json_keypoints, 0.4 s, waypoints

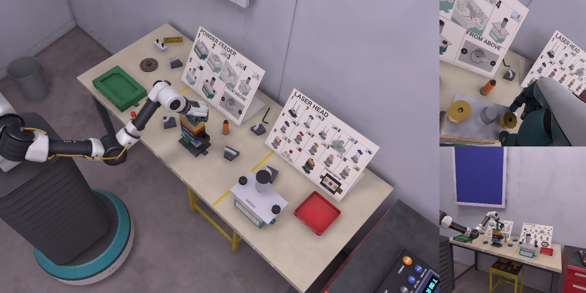R 615 -400 224, 0 0 -100, 95 -32 0, 20, tips 14 22 125, 15 72 126, 6 43 74, -10 40 66, -21 39 59. Base. Camera 11 -1171 1503, 38 40 -84, 73 -69 0
{"arm": {"points": [614.9, -400.7, 344.1, 595.8, -394.0, 224.2, 633.7, -406.7, 224.1], "thumb": [14.4, 22.4, 124.6], "index": [15.0, 71.6, 125.8], "middle": [6.2, 43.0, 74.2], "ring": [-9.8, 39.9, 66.4], "little": [-21.4, 39.1, 59.2]}, "base": [0.0, 0.0, 0.000]}

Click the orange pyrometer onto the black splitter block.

{"arm": {"points": [614.3, -394.6, 375.7, 595.0, -387.8, 255.8, 633.4, -400.6, 255.7], "thumb": [14.6, 21.6, 124.5], "index": [15.3, 71.9, 125.7], "middle": [6.2, 43.1, 74.5], "little": [-21.3, 39.3, 59.3]}, "base": [-0.1, 0.1, 0.001]}
